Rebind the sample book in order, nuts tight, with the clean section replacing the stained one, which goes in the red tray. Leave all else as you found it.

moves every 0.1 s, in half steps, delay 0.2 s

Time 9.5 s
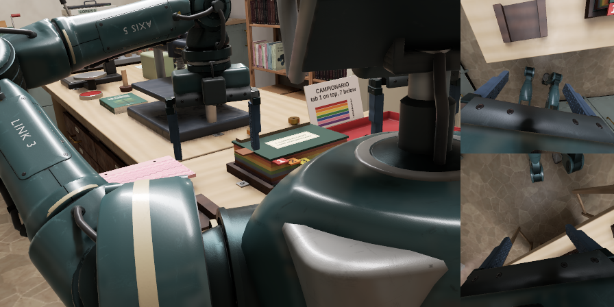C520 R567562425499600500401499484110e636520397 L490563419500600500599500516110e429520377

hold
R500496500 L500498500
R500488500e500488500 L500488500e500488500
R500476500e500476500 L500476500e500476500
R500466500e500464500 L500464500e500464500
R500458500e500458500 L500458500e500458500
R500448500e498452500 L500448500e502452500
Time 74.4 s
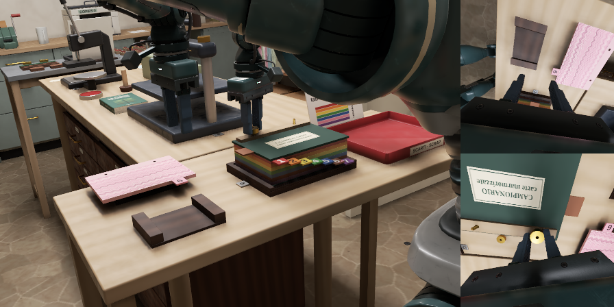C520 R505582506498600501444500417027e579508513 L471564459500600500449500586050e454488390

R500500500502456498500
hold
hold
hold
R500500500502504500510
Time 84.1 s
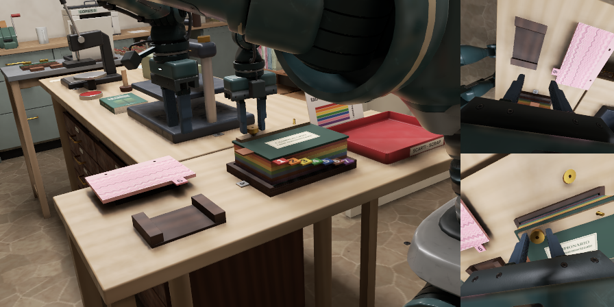C520 R505582506499600501596501529035e576500511 L471564459500600500449500586050e454488390

R502500500498612502500
R500500500498598502500
R500500500500576500481
R500500500500546500500
hold
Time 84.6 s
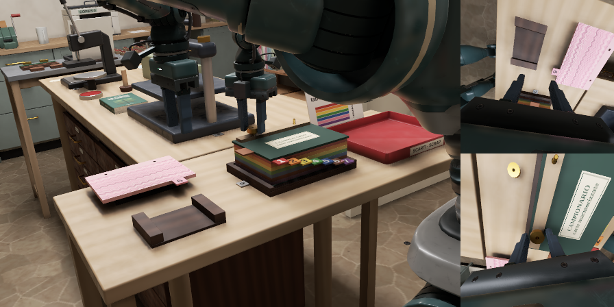C520 R505582507499600501577502437035e575497510 L471564459500600500449500586050e454488390

R500500500500480500500
R500500500500446500500
R500500500500416500500
R500500500500396498500
R500500500502388498500e500508502
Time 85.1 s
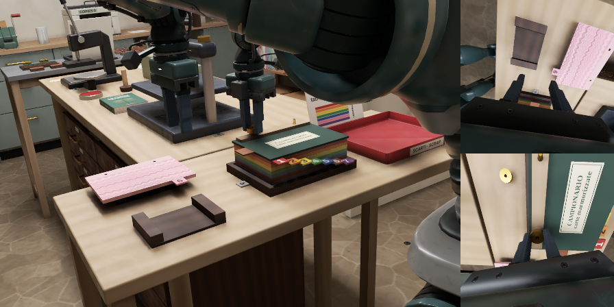C520 R505582506499600501575502434025e575497510 L471564459500600500449500586050e454488390

R500500500502386498500
R500500500502386498500
R500500500502386498500
R500500500502386498500
R500500500502386498500
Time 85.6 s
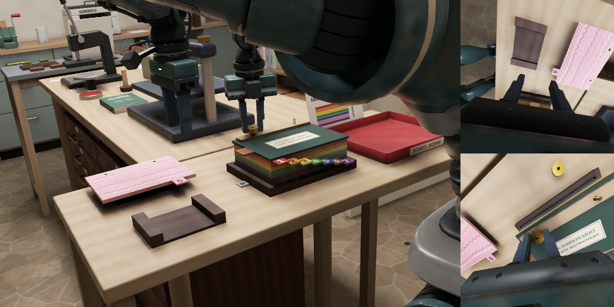C520 R505582506499600501597501526025e576500511 L471564459500600500449500586050e454488390

R500500500502386498500
R500500500501384496500
R500500500501384496500
R500500500502384498500e500502500
R500500500502386500500
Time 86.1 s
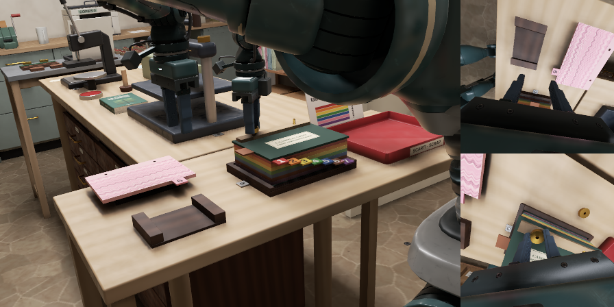C520 R505582506498600501529500596025e577503512 L471564459500600500449500586050e454488390

R500500500502386498500
R500500500502386498500
R500500500502386500500
R500500500502386500500
R500500500502386498500
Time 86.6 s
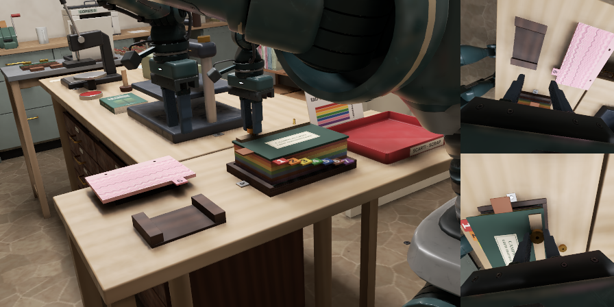C520 R505582506499600500433499574025e577505513 L471564459500600500449500586050e454488390

R500500500502386498500
R500500500502384500500e500498500
R500498500502384500500
R500498500502386498500
R500498500502386498500
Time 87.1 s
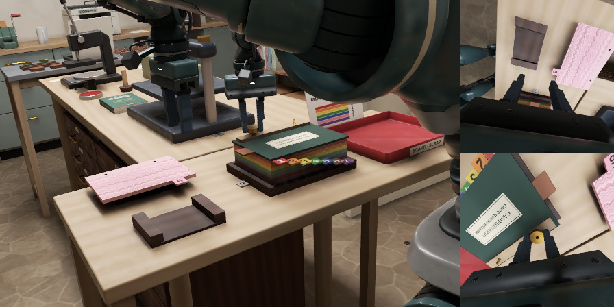C520 R505582506499600500402499481025e578507513 L471564459500600500449500586050e454488390

R500500500502388498500
R500500500502404500500
R500500500502424500500
R500496500500458500500
R500494500500484500500
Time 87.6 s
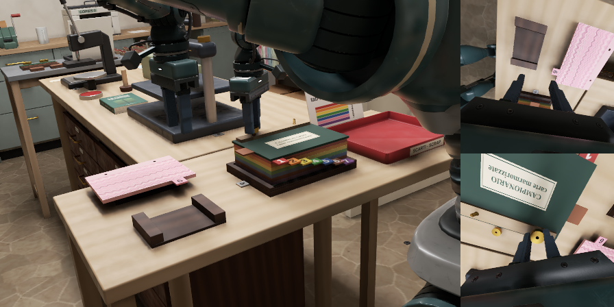C520 R505581506499600501461501408025e578508513 L471564459500600500449500586050e454488390

hold
hold
hold
R500484500
R500470502500502500500
R499466504500514500500
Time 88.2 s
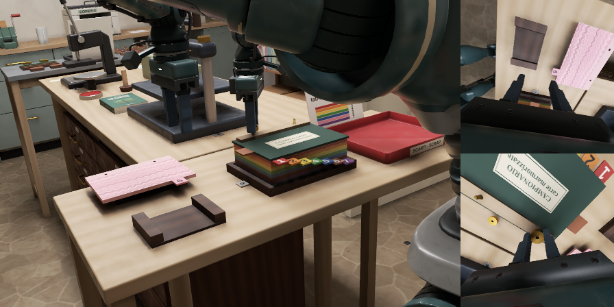C520 R506581506499600501480501402025e579508513 L471564459500600500449500586050e454488390

R499476506500530500500
R499484508500546500500
R499492510498558500500
R500498514498576500500e498492498
R498502516500590502500e498492498
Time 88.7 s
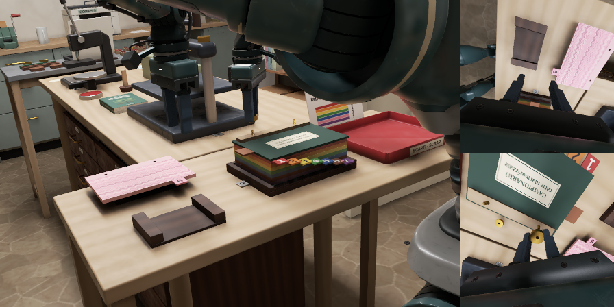C520 R505574508499600502461501408025e579505513 L471564459500600500449500586050e454488390

R499504518500598502500e496496499
R499506518500598502500e502500500
R499504520498600502500e496496499
R499504518500600502500e498496498
R499504518500600502500
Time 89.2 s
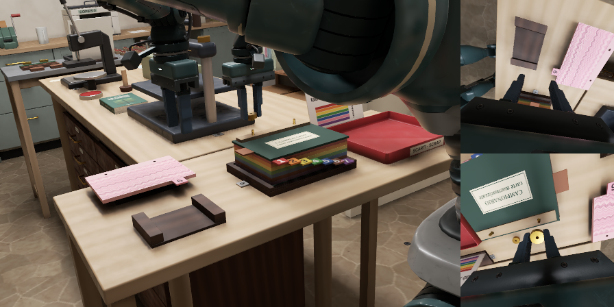C520 R505575512499600501407500462025e579504513 L471564459500600500449500586050e454488390

R501506518500600502500
R501506520498600502500
R499506520498598502500
R499506518500600502500
R499506518500600500500
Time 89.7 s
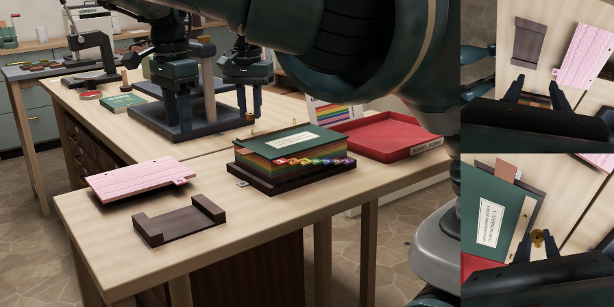C520 R505576517499600501413498549025e579504513 L471564459500600500449500586050e454488390

R499504518500600502500e495494497
R499504518500600502500e491490495
R499504518500600502500
R499506518498600502500
R501510518498600502500
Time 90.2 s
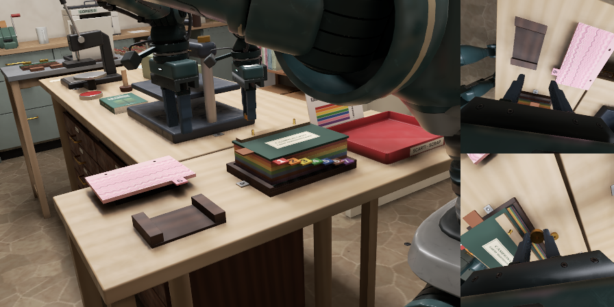C520 R504578522499600502484498599025e577503512 L471564459500600500449500586050e454488389

R501514518500598500500
R501520518500594500500
R498528516500586502500
R500546512500560502500
R501564506500532500500
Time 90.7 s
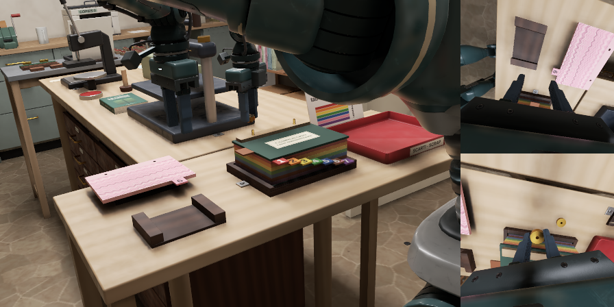C520 R504581527499600501566499575025e575504511 L471564459500600500449500586050e454488390

R500574502500512500500
R500574500
R500562500
R500546498
R500524498
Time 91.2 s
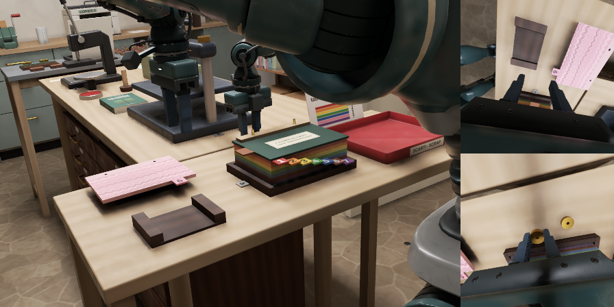C520 R504597528499600501585500552025e572514510 L471564459500600500449500586050e454488390

hold
R500500502
R500500502500502500500
hold
hold
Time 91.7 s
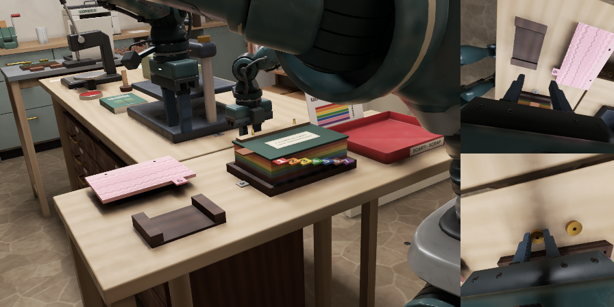C520 R504603528499600502585500552025e571518509 L471564459500600500449500586050e454488390

hold
R500502500
R500506500
R500510500
R500510500
R500500500
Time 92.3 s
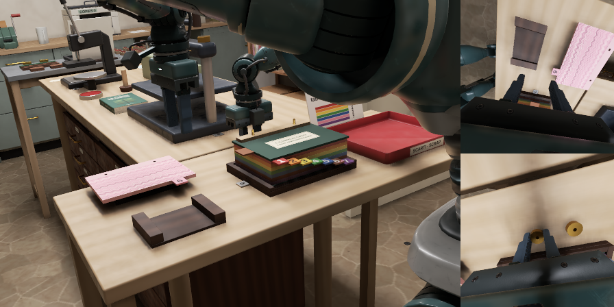C520 R504604528499600501586500551025e571518508 L471564459500600500449500586050e454488390

hold
hold
hold
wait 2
R500500500500500500517 L512506510
R500498500 L525514523
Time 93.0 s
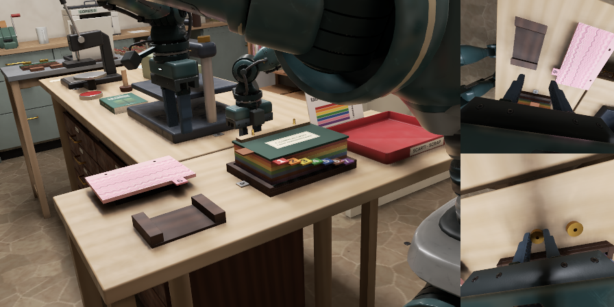C520 R504604528499600501586500551025e571519508 L471564459500600500449500586050e454488390

R500488500 L546524542
R500470500500500500540 L563532558
R506446499500500500540 L574538566
R518426499500500500540 L576540568
R534416497500500500540 L576538566e546520584
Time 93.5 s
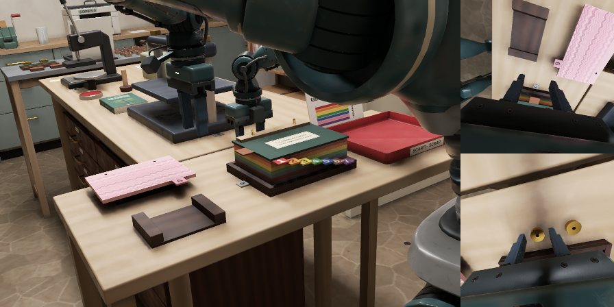C520 R504601528499600502586500552051e572517509 L480569467500600500449501586050e457490400

R550418493500500500540 L571536561e549518576
R557420492498500500532 L555528547
R559422492 L537518531
R559422492 L516508516
R559422492500500498500
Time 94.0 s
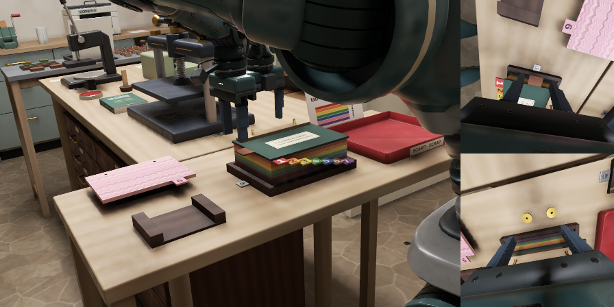C520 R514581527498600502586501552096e585501516 L498578483500600499449501586050e468496420

R559424492
R553430493
R540448496
R526468498
R512484498
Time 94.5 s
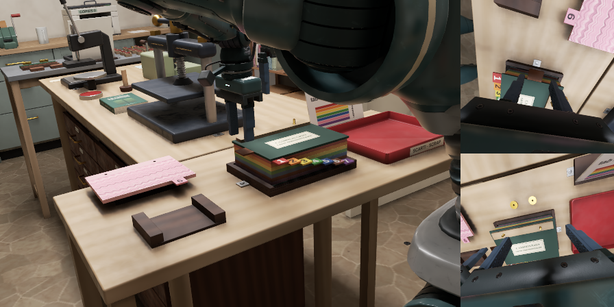C520 R529561525499600502586500552110e603489518 L500579485500600500449500586050e469497423

hold
hold
hold
hold
L502512500
L504524499500502500500
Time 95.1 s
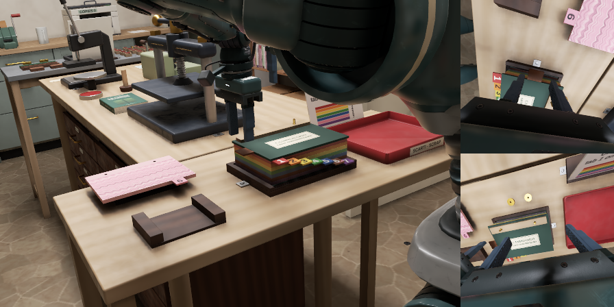C520 R532556525499600501586500552110e606487518 L500579485500600500449500586050e469497422

L506536499
L506540499502502498500
L504536499
L502528500500502500500
L500514500
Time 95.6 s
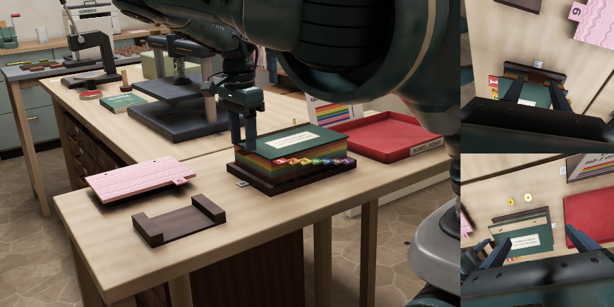C520 R532556525499600501586500552110e606487518 L501585485501600500450500586050e470500424

hold
hold
L500500500500500500460
L500500500500500500460
L500500500500500500460
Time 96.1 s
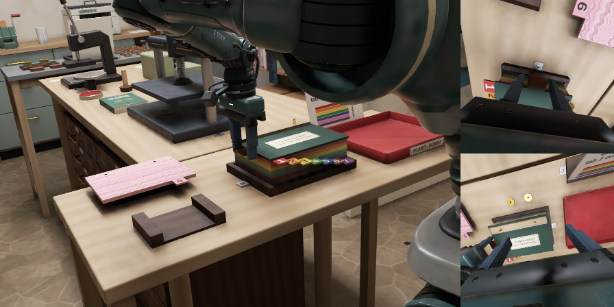C520 R532556525499600501586500552110e606487518 L501589485501600500450500587050e470502424

L500500500500500500464
hold
L500496500
L500494500
L500492502
L502496502
